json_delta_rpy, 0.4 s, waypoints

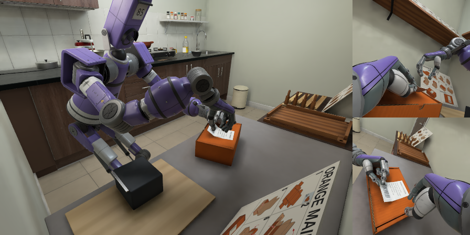R 654 -135 910, -6 6 -100, 75 66 0, 20, tips 15 29 124, 21 65 125, 4 65 125, -12 66 122. L 615 -27 864, 7 -97 -23, -81 8 -59, 0, tips 18 -42 123, 21 -51 125, 6 -45 62, -10 -43 56. Base. Camera 744 -757 1238, -35 83 -43, 92 39 0

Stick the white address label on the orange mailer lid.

{"right": {"position": {"x": 27.4, "y": 75.7, "z": -16.8}, "thumb": {"thumb_x": 0.1, "thumb_y": -0.3, "thumb_z": 0.1}, "index": {"index_x": 0.0, "index_y": 0.1, "index_z": 0.0}}, "left": {"position": {"x": 0.2, "y": 0.1, "z": -0.1}, "thumb": {"thumb_x": 5.3, "thumb_y": -12.1, "thumb_z": -5.0}, "index": {"index_x": -1.4, "index_y": 14.4, "index_z": -6.8}, "middle": {"middle_x": 0.0, "middle_y": 0.0, "middle_z": -0.1}, "ring": {"ring_x": 0.0, "ring_y": -0.1, "ring_z": 0.0}}, "base": {"forward": -0.1, "left": 0.1, "turn_left": 0.0}}
